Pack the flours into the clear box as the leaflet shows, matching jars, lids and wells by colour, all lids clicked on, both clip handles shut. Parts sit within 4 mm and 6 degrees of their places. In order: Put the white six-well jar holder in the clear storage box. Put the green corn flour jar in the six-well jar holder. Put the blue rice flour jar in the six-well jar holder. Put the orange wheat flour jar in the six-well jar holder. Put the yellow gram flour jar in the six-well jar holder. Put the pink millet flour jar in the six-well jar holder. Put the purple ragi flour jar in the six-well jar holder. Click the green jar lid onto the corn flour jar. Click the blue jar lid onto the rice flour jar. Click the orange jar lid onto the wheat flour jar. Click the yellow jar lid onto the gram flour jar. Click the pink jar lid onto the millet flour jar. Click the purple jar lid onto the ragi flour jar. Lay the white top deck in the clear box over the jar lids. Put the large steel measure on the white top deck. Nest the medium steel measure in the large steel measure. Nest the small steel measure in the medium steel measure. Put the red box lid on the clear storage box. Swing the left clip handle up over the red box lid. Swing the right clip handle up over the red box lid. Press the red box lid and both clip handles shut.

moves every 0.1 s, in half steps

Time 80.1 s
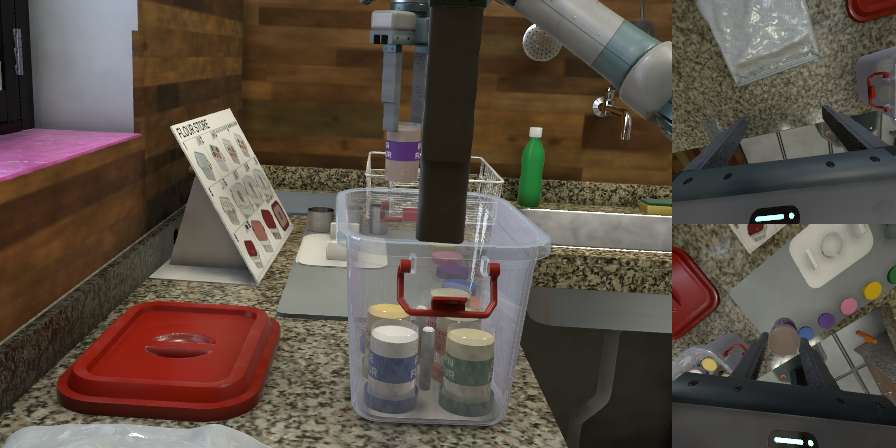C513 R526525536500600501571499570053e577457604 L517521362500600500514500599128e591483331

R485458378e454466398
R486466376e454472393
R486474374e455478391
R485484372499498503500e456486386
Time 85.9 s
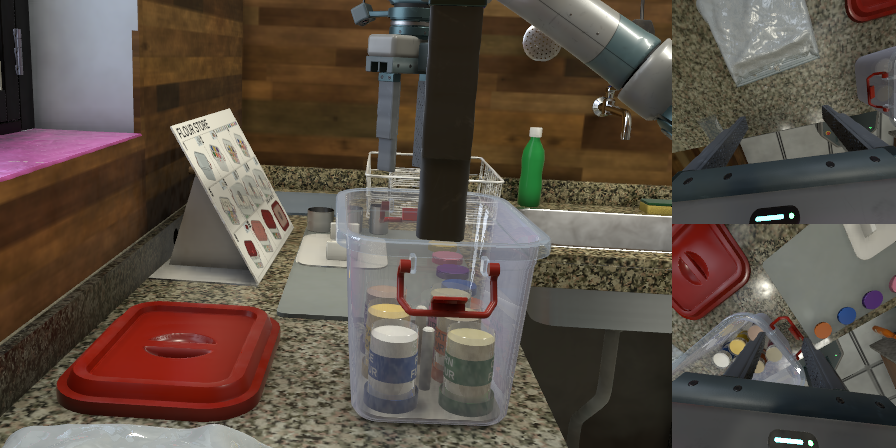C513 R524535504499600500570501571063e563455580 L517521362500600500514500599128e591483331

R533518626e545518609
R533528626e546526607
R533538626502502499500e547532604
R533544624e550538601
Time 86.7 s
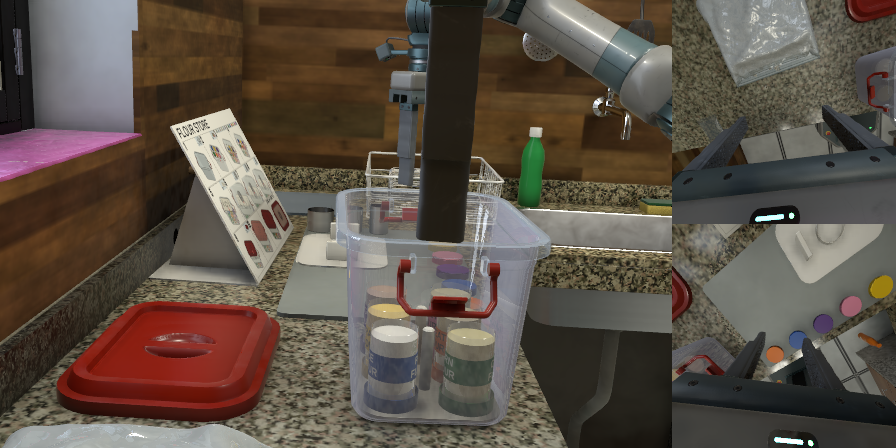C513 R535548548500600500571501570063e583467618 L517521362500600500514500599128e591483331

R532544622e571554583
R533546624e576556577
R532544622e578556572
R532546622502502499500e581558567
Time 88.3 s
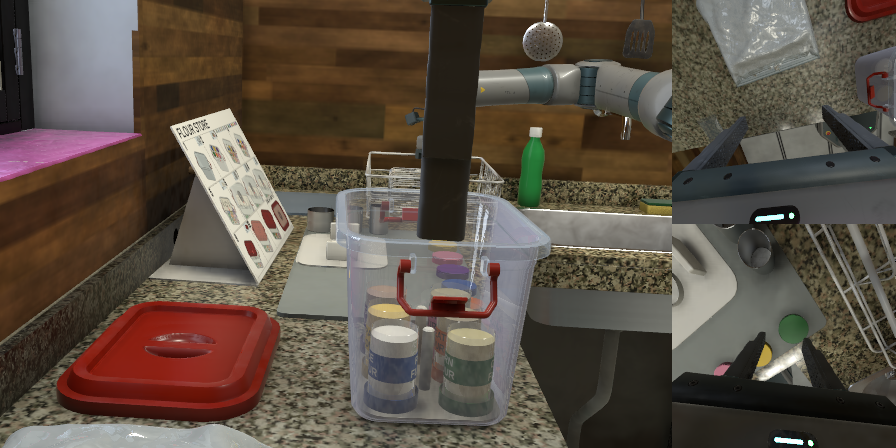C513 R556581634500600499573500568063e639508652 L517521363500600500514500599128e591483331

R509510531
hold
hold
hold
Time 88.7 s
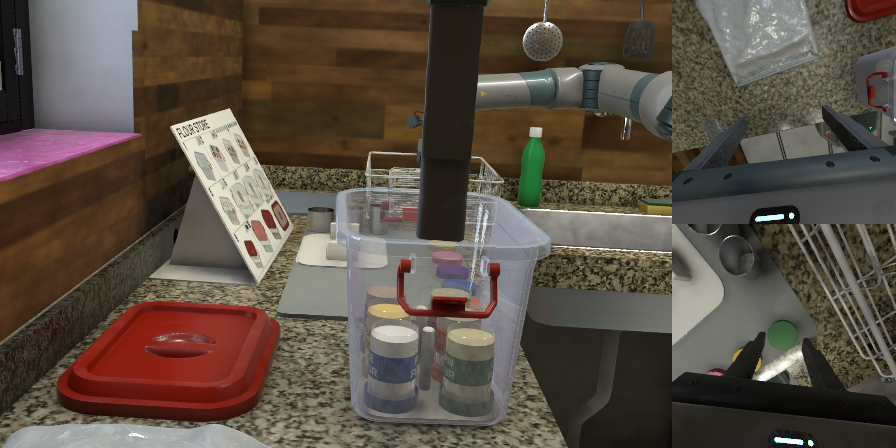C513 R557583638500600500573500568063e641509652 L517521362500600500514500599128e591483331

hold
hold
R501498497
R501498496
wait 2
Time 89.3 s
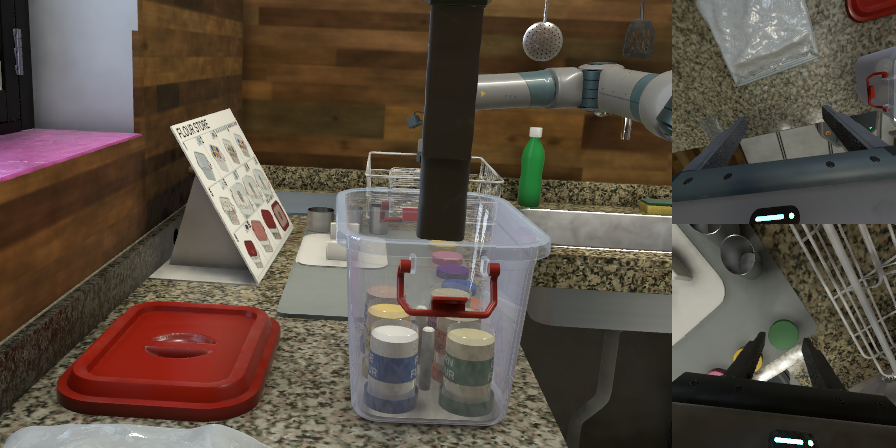C513 R557583637500600500573500568063e641509652 L517521362500600500514500599128e591483331

hold
R500518500500500500513
R500540500
R502552499
R502548499
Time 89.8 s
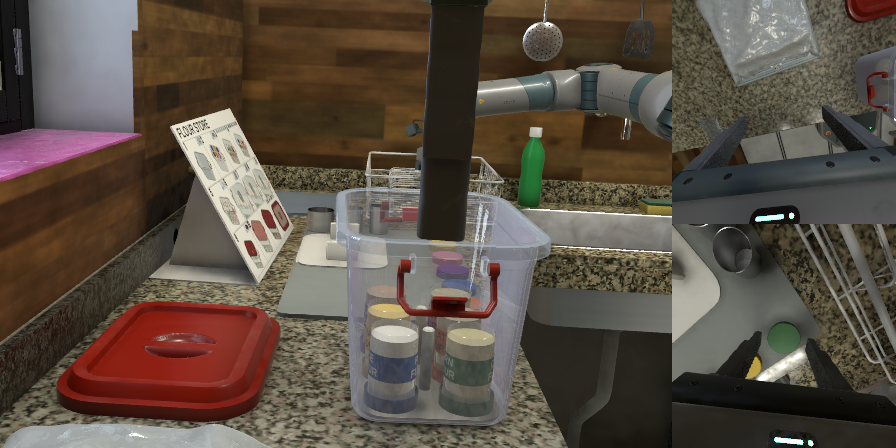C513 R557589637500600500573500568076e640509652 L517521362500600500514500599128e591483331

R502532499
hold
hold
hold
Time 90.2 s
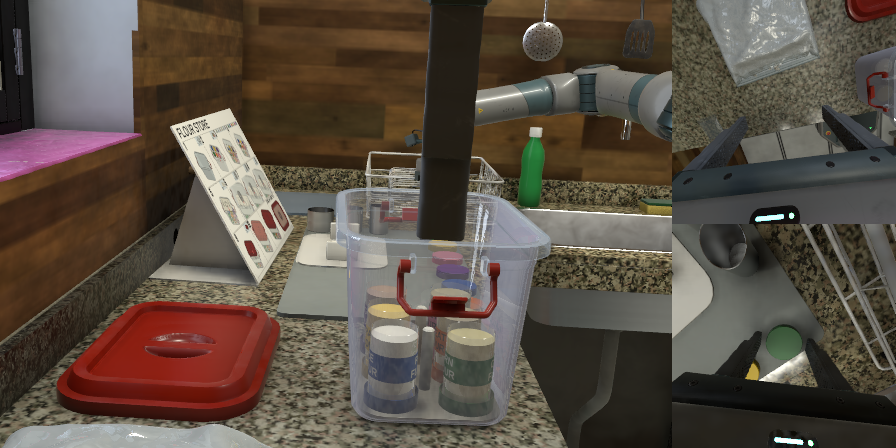C513 R557593637500600500573500568076e639510652 L517521362500600500514500599128e591483331

R503498501500500500460
R503498501500500500460
R502498499500500500460
R502498499501500502490
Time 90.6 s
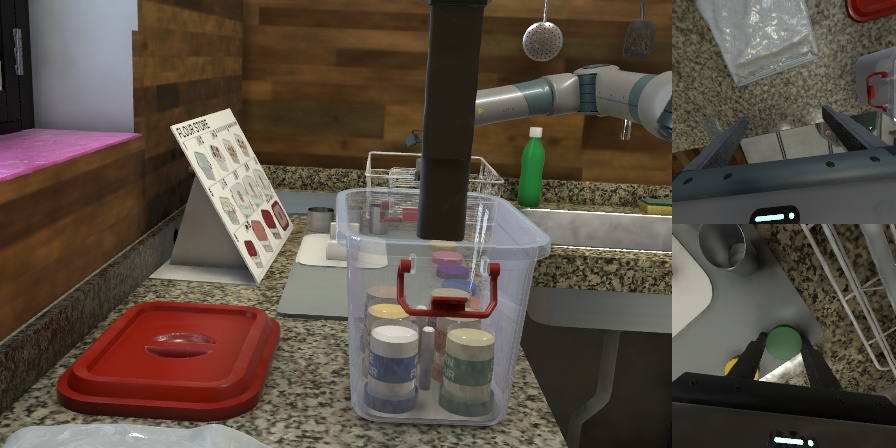C513 R557593637500600500573500568058e639510652 L517521362500600500514500599128e591483331

R501492497501500502490
R501470496500500500490
R500444487
R497430455
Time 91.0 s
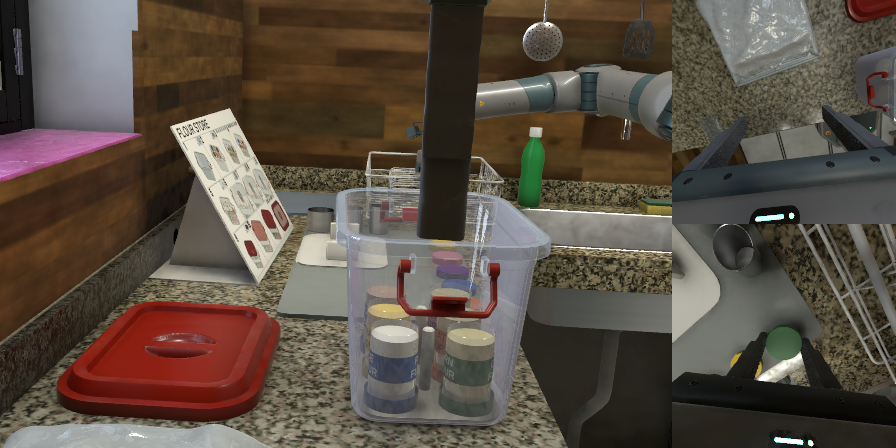C513 R557587636500600500573500568058e640510652 L517521363500600500514500599128e591483331

R493430418
R489436389
R489444379
R490448374498498501500e438458488
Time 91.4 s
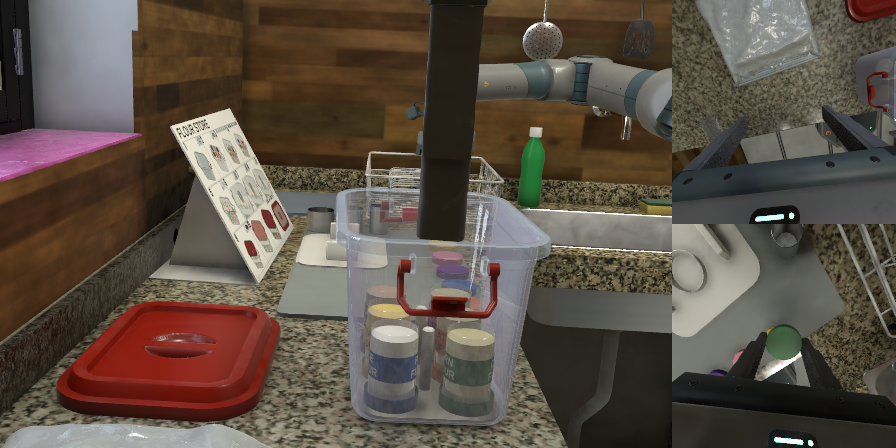C513 R555576617500600501573499568058e634505651 L517521362500600500514500599128e591483331

R490448374
R490448374
R490450374
R487450373e410442466
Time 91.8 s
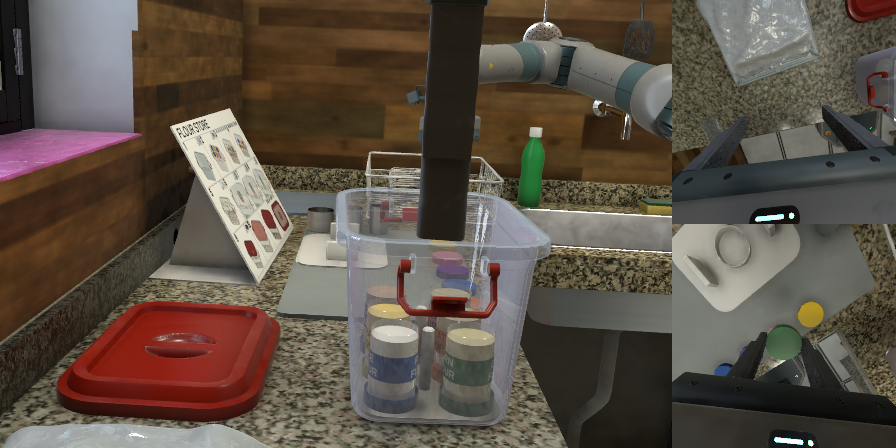C513 R552567594500600501572500569058e621497648 L517521362500600500514500599128e591483331

R487450373e407438458
R488448375e406434450
R490450374497498499500
R490450374
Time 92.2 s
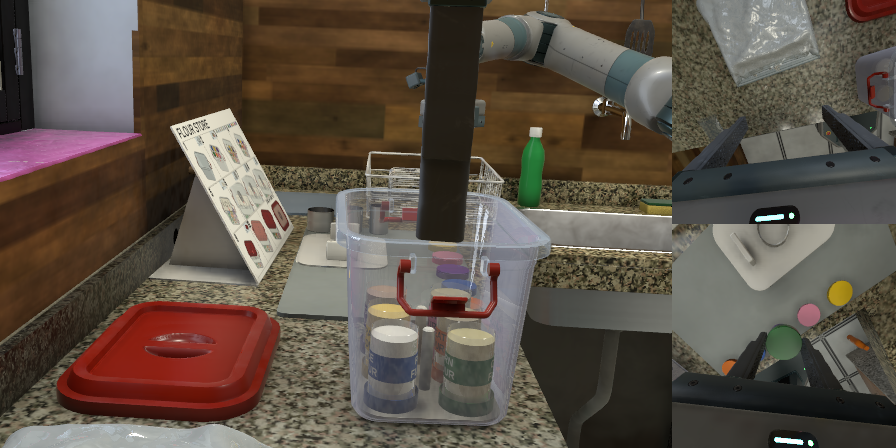C513 R550558572500600501572500569058e604485640 L517521362500600500514500599128e591483331

R490450374e407438429
R490450374e411436421
R490448374e417434415
R488448375498498501500
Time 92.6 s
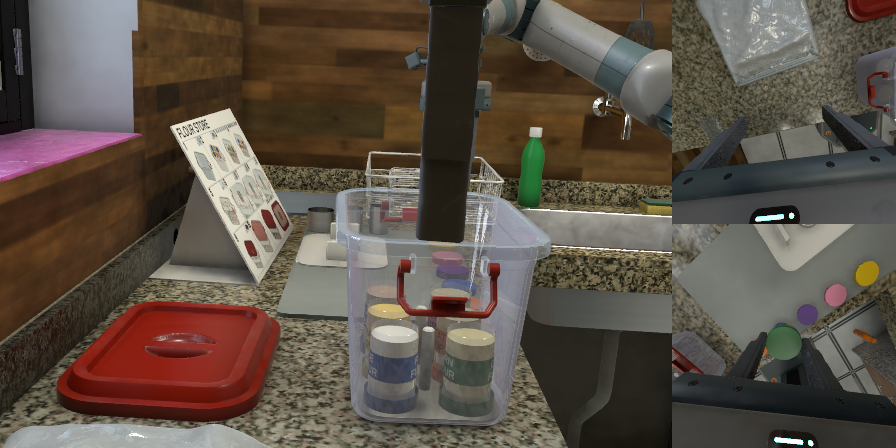C513 R547549549500600500572499570058e588474626 L517521362500600500514500599128e591483331

R489450377
R489452377e431448399
R489454377e435450393
R489460372e440454388
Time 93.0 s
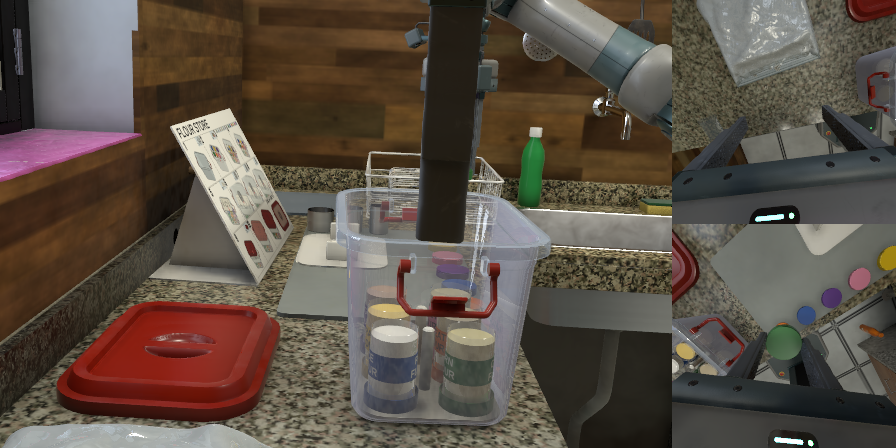C513 R545541526500600500571499570058e575463608 L517521362500600500514500599128e591483331

R491470370e440464383
R490480368e441472381
R488490369498498501500e445480377
R488496369
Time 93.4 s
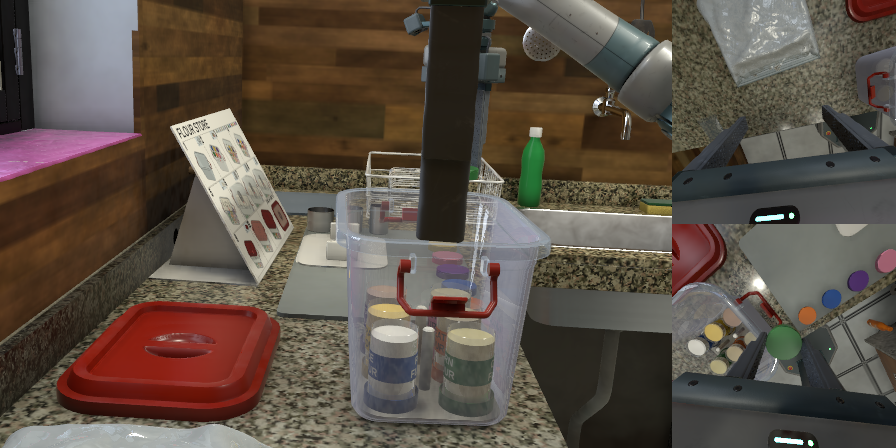C513 R542538502501600501571499571058e565457586 L517521362500600500514500599128e591483331

R488498369
R490498368
R489498366e469500369
R489498366499498503500e477500366
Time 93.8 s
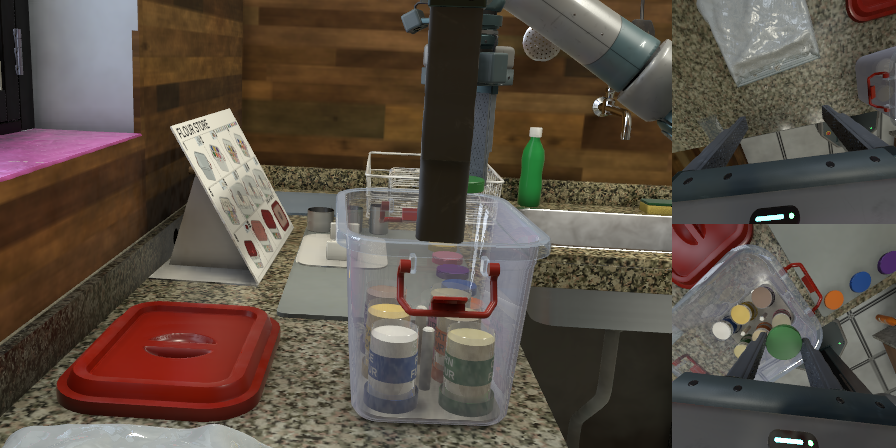C513 R540538478501600501571499571058e557456563 L517521362500600500514500599128e591483331

R488496369e481506367
R488496369e486512369
R487498373e492518374
R490498393
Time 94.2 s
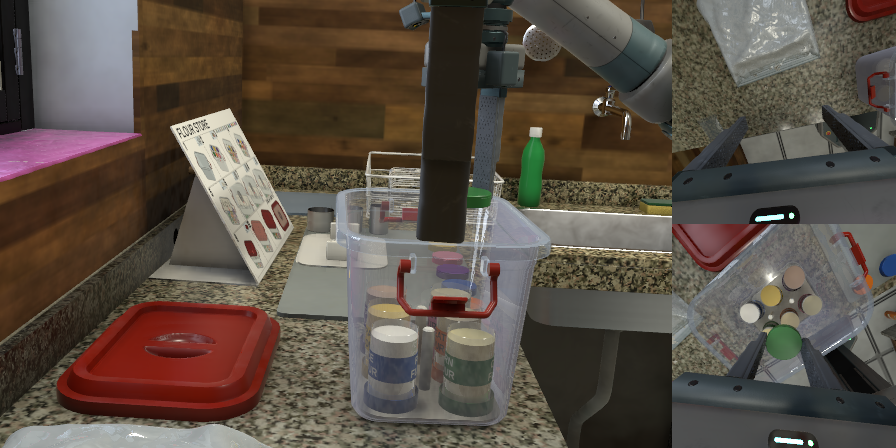C513 R537537454501600501570499571058e555457539 L517521362500600500514500599128e591483331

R493498420
R497496455
R500498483
hold
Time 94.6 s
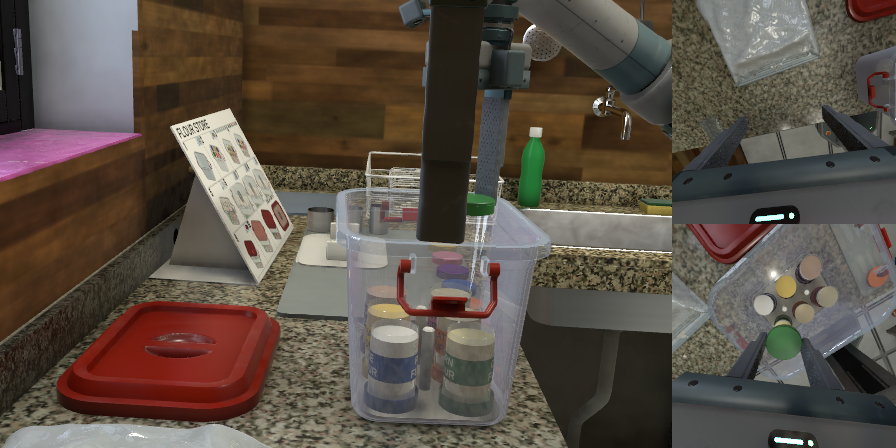C513 R537537446500600500570500571058e555459529 L517521362500600500514500599128e591483331

hold
hold
R503498501
hold
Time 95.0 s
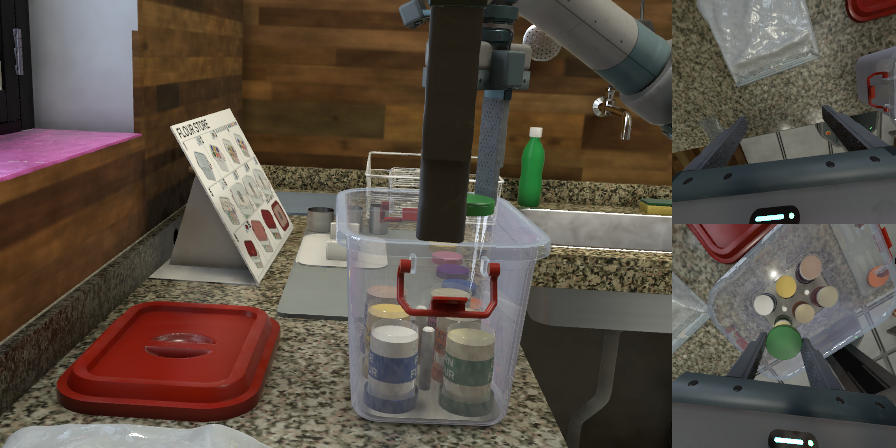C513 R537537446500600500570500571058e555459529 L517521362500600500514500599128e591483331

hold
R503498503
hold
R503498503
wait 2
R508516497496498499500
R513540489491498499500
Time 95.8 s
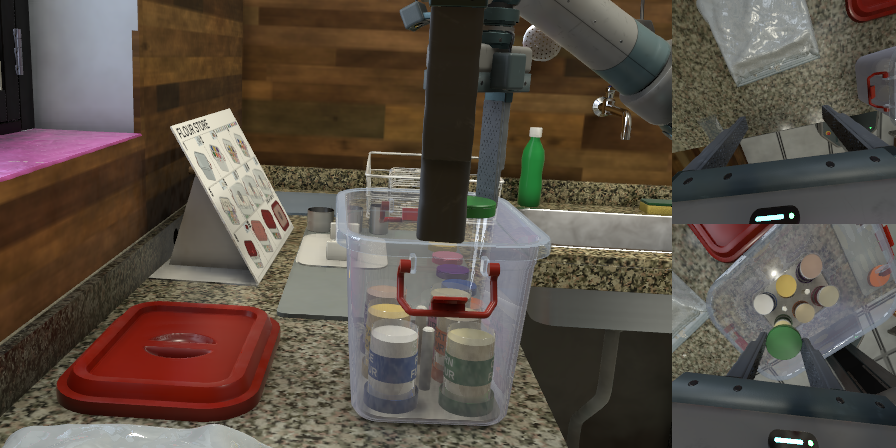C513 R537539446500600499570501572058e555460530 L517521362500600500514500599128e591483331

R519568481485500499500
R522584479479500501500
R518590490477500502500e472546529
R513586502479500501500e474544535
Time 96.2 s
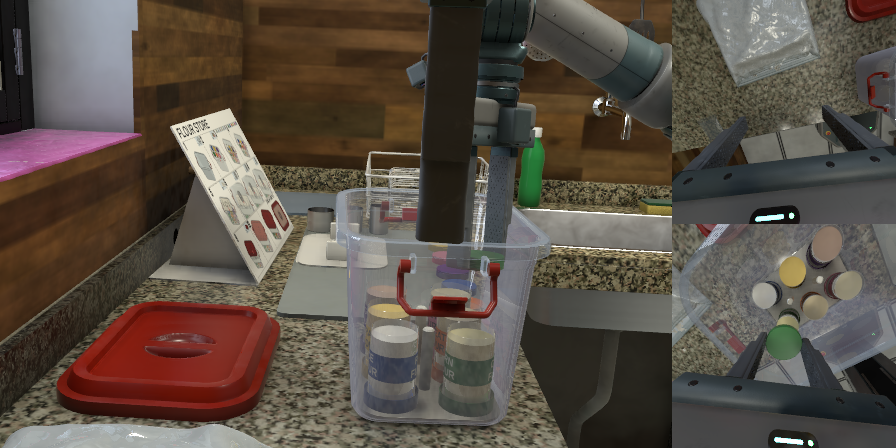C513 R540554443500599487570509571058e550467533 L517521362500600500514500599128e591483331

R507576508487500498500e477542525
R505566507493500498500
R501556504
R503548501
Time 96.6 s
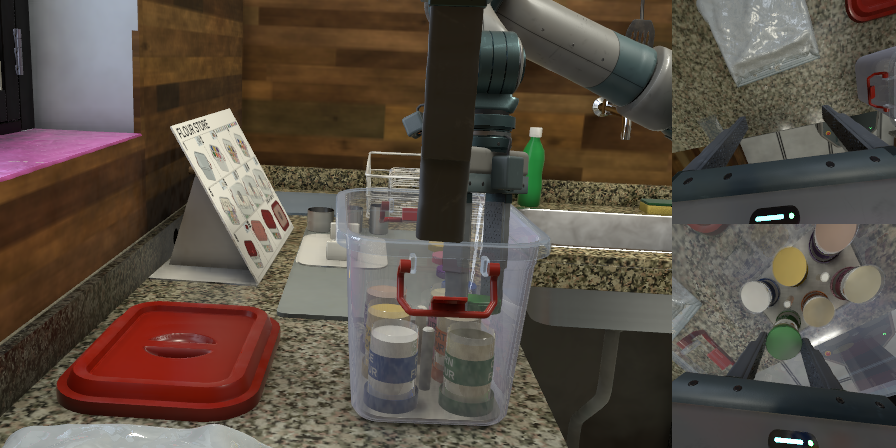C513 R540566443501599483570512571058e547473536 L517521362500600500514500599128e591483331

R503532501
R503518501
R502506499
R502500495
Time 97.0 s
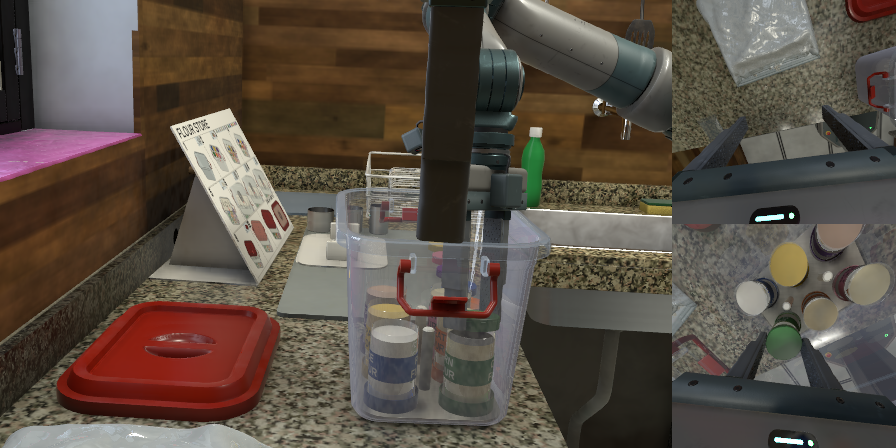C513 R540570443501599483570512571058e546476536 L517521362500600500514500599128e591483331

R501498491
R503500490504500501500
R502502493513500502500
R503504497522500501500
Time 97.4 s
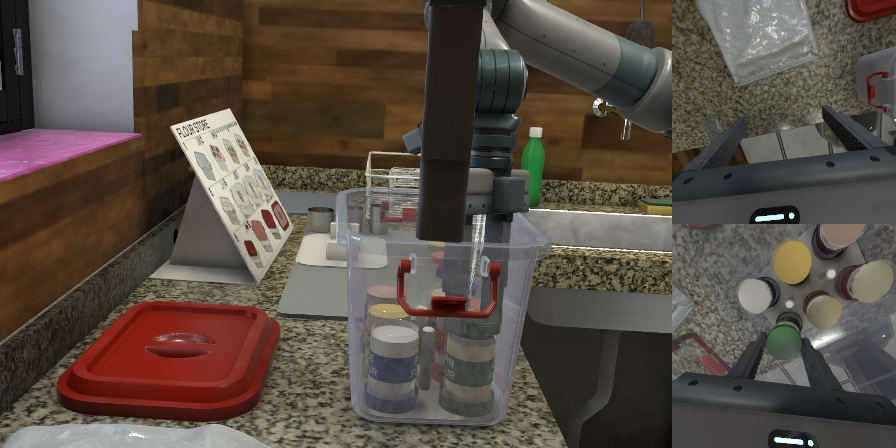C513 R540570442500599488570509571058e546476532 L517521362500600500514500599128e591483331

R502504499523500500500
R503506503522500501500
R503506508515500501500
R501508510
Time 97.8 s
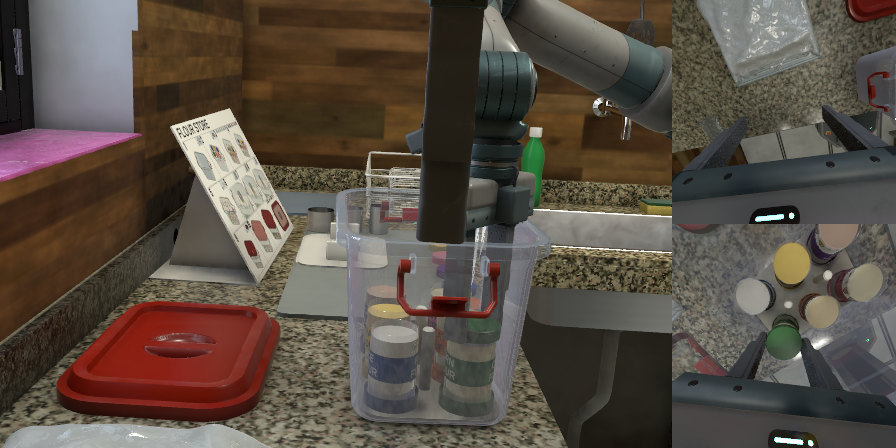C513 R541571442500600499570500572058e548475523 L517521362500600500514500599128e591483331

R501508510
R502512506
R503522503
R503530501
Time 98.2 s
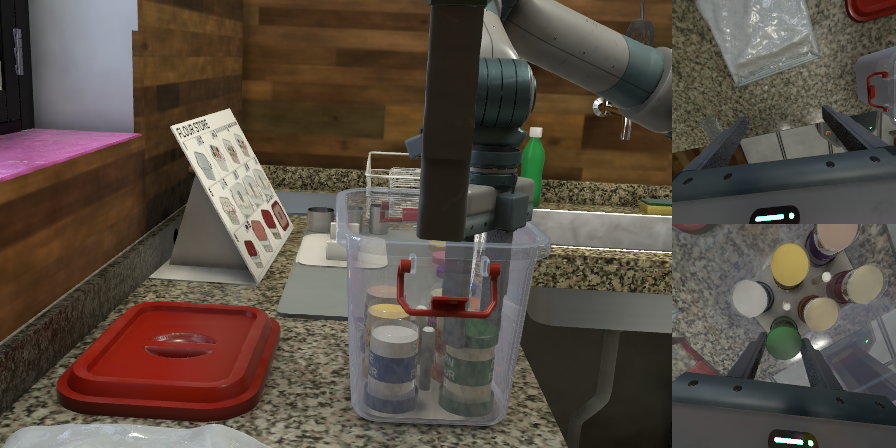C513 R540573443500600500570500572058e548476522 L517520362500600500514500599128e591483331

R503532501
R503528501
R503516501
R503502501
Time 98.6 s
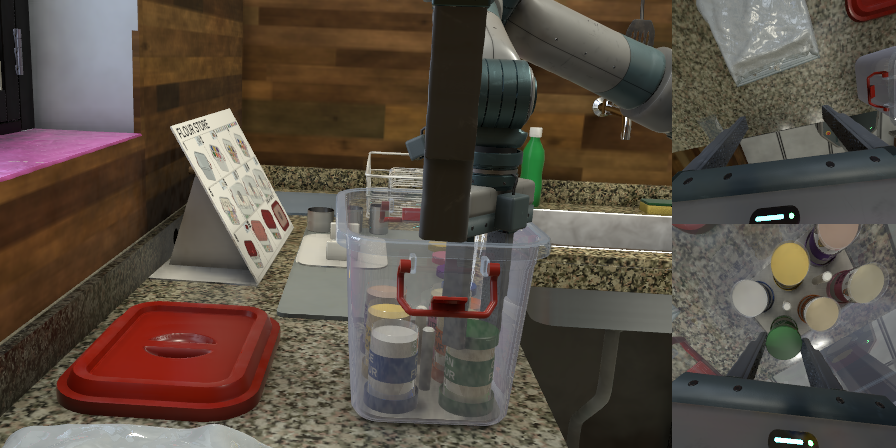C513 R540573442500600500570500572058e548477522 L517521362500600500514500599128e591483331

R503500503
R503500503
hold
hold
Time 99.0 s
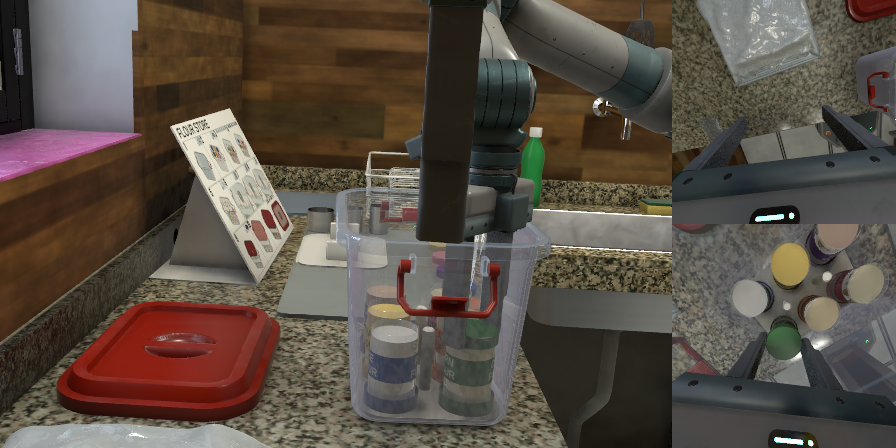C513 R540573442500600500570500572058e548476522 L517521362500600500514500599128e591483331

hold
R503500501500500500510
R503500501500500500508
hold
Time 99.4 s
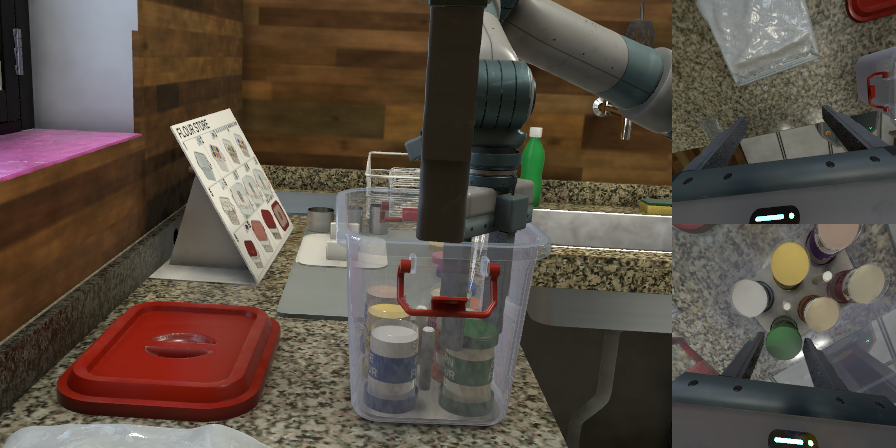C513 R540574442500600500570500572066e548477522 L517521362500600500514500599128e591483331

hold
R503492503
R503470503e508482499
R503442501
R503410501
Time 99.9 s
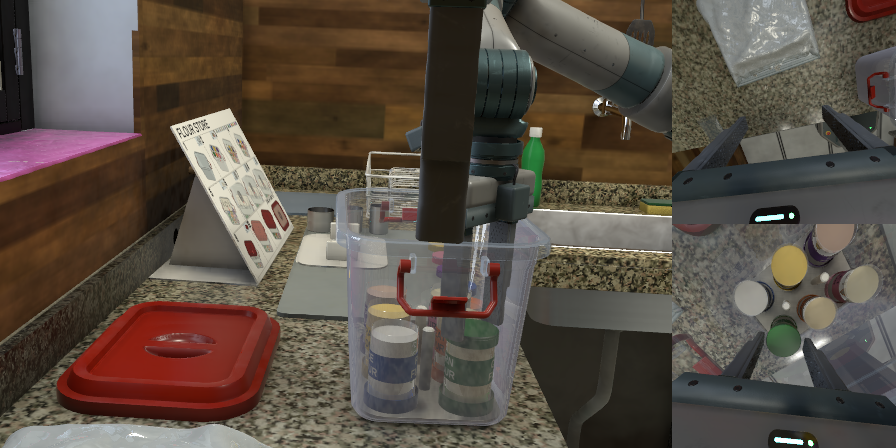C513 R540569443500600500570500572066e549474523 L517521362500600500514500599128e591483331

R503386501
R503372503
R503372509
R507384532e525444534
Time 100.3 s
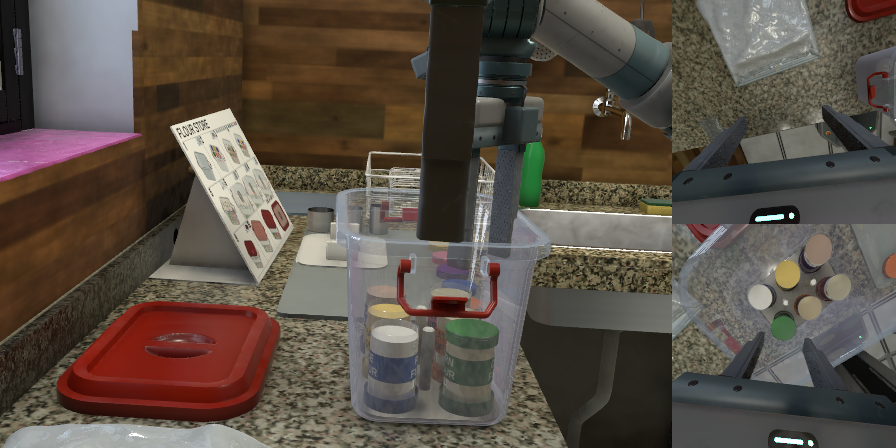C513 R540548443500600500570500571066e553464526 L517521362500600500514500599128e591483331

R511404562
R514436595
R517468617500502500500
R520490629e507484618
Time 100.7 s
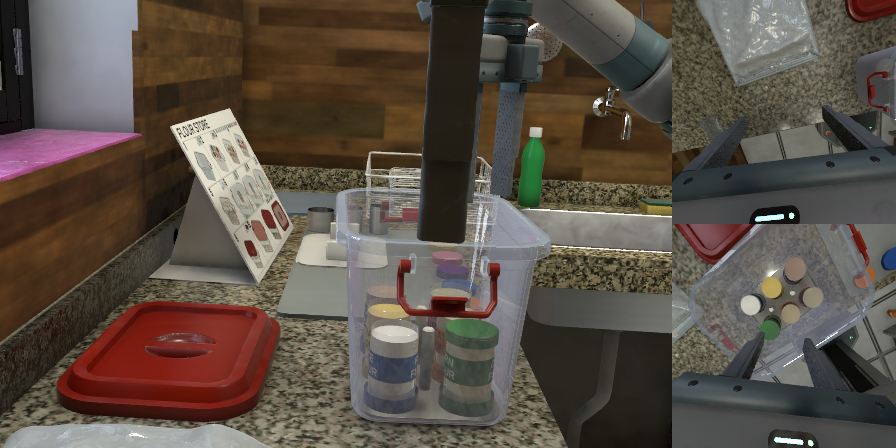C513 R542535457500600500570501571066e556455541 L517521362500600500514500599128e591483331

R520498631e512488619
R520500631e516494619
R520498631502502499500e521500620
R520498631e525504620
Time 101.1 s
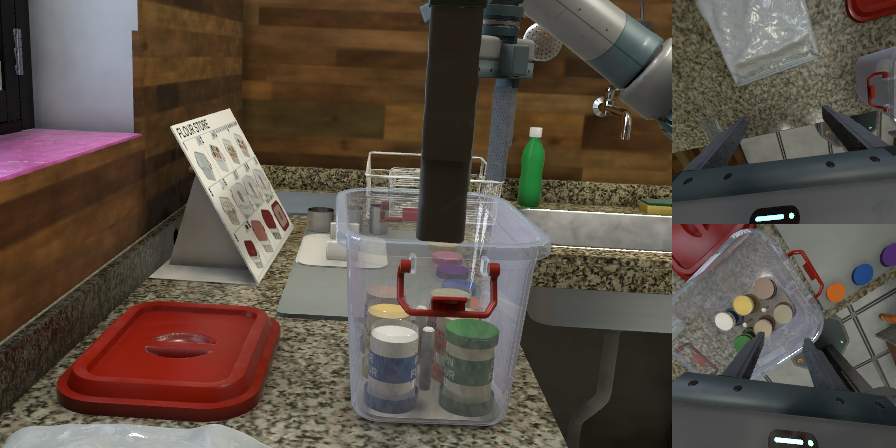C513 R545535480499600499571501571066e559453564 L517521362500600500514500599128e591483331

R520498631e531508620
R520500631e537512618
R520502631501502497500e543516618
R520512629e545524616
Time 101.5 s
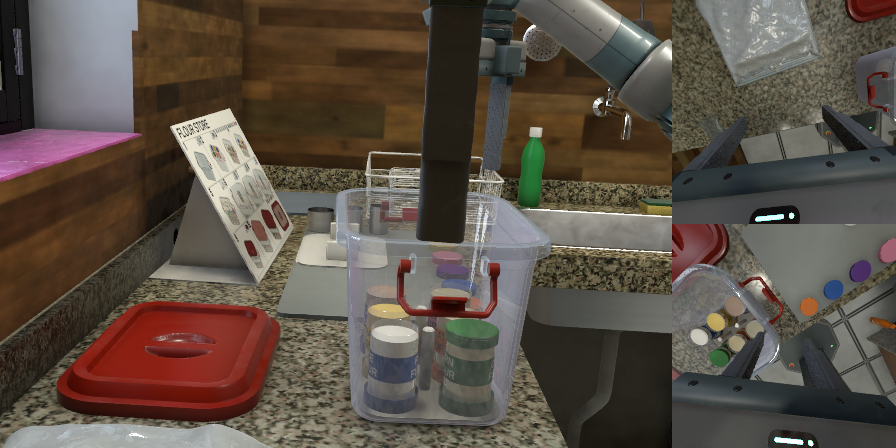C513 R548535503499600500571501570066e566455586 L517521362500600500514500599128e591483331

R519528622e543534610
R517554609e531546595
R515580592502502499500
R512598576
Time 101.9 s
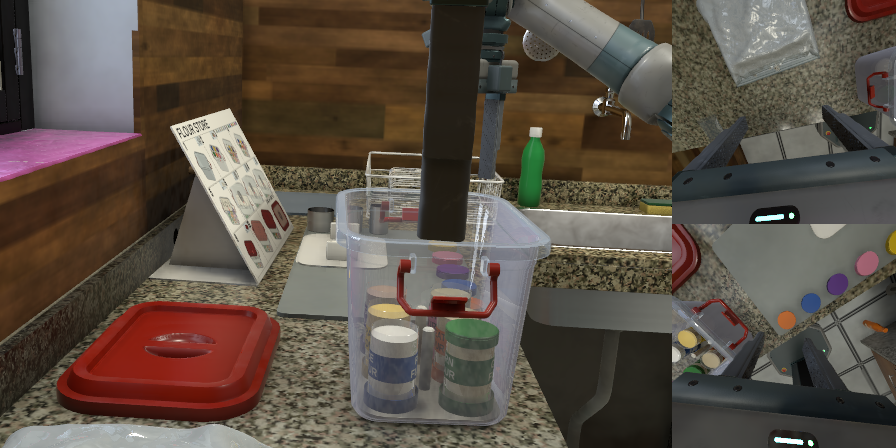C513 R551544523500600500572500570066e573462605 L517521362500600500514500599128e591483331

R511608568
R510612564500502500500e503570552
R512612564e507570551
R511610562e508572548
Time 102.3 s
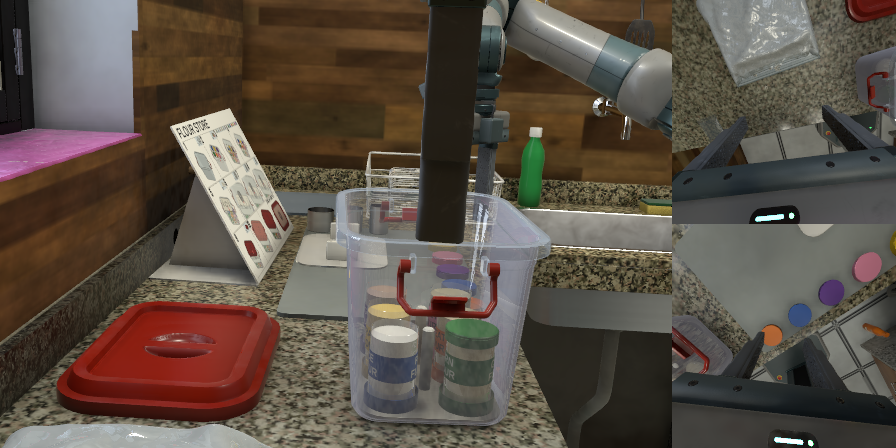C513 R553564535500600500573500569066e574475615 L517521362500600500514500599128e591483331

R512606559e511570545
R510590552e511562537
R508568540501502502500
R504538524
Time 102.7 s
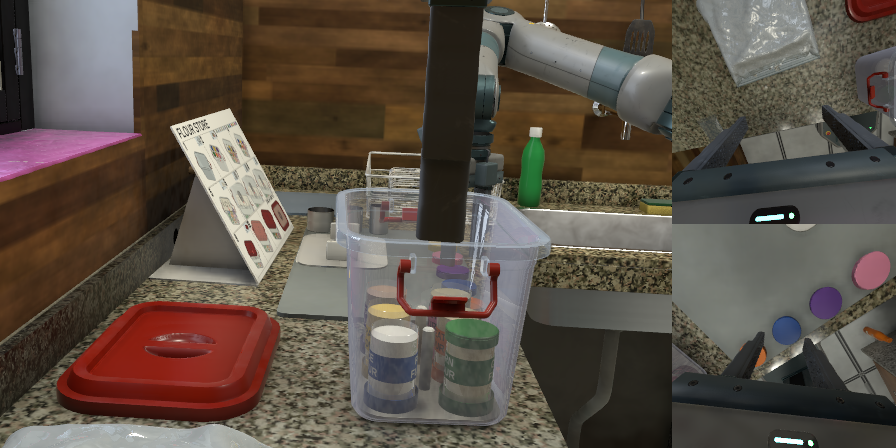C513 R554581544500600500573500569066e576486622 L517521362500600500514500599128e591483331

hold
hold
R502498499
hold
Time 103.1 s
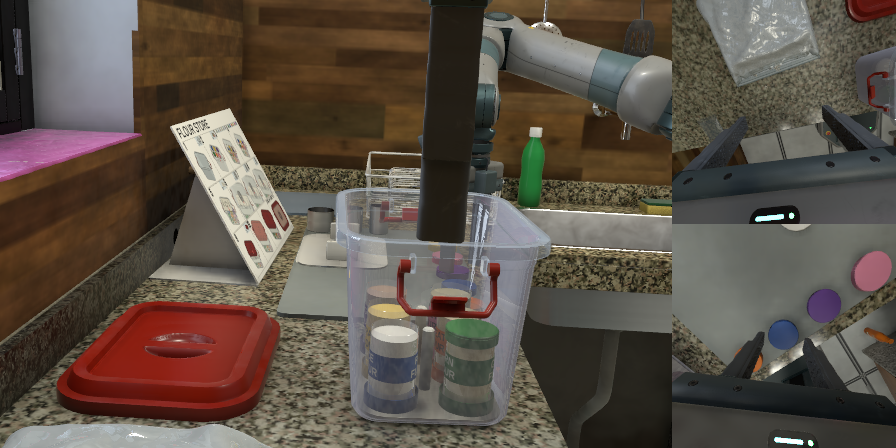C513 R554583545500600500573500568066e577488623 L517521362500600500514500599128e591483331

R503502501500500500510
R503520501
R501540502
R501550502
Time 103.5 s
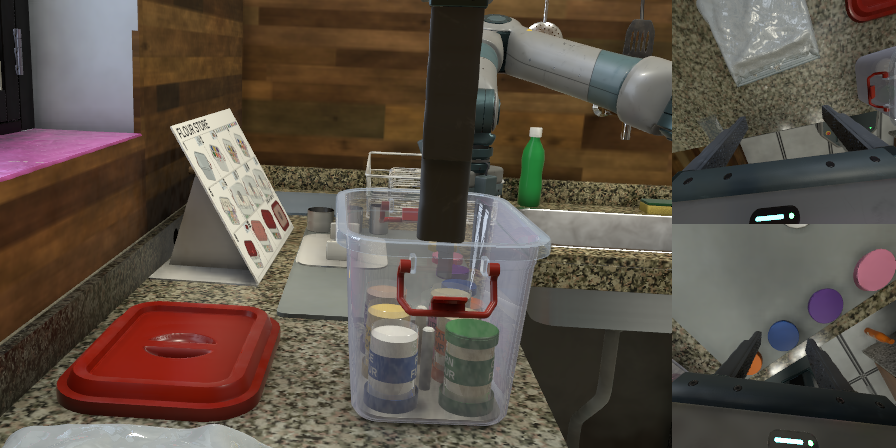C513 R554586545500600500573500568076e575490623 L517521362500600500514500599128e591483331

R501550502
R503532501
R503514501
hold
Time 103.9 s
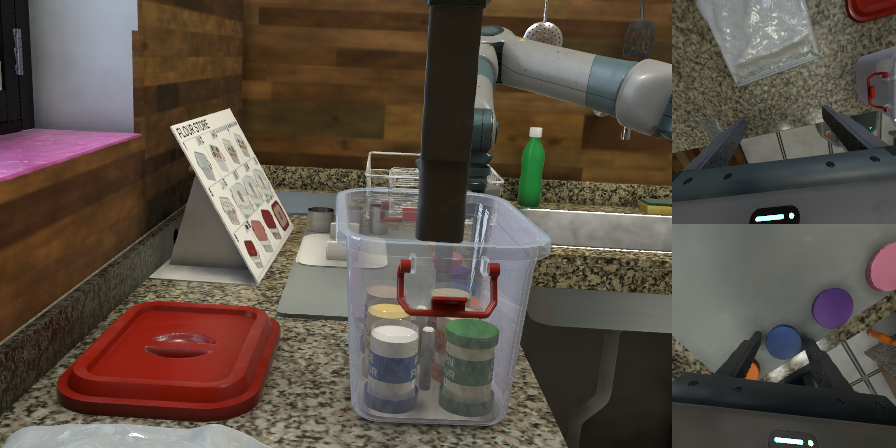C513 R554593545500600500573500568076e574495622 L517521362500600500514500599128e591483331

hold
hold
R503500501500500500460
R503500501500500500460
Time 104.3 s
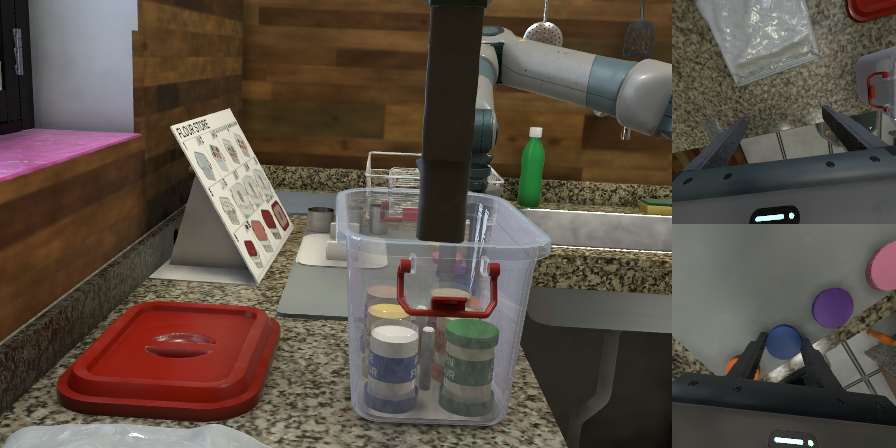C513 R554593545500600500573500568059e574495622 L517521362500600500514500599128e591483331

R503500501500500500460
R503498501500500500490
R503494501500500500490
R499472498500500500490e504476499
R498442494e507460495
R493410481500498500500e506440487
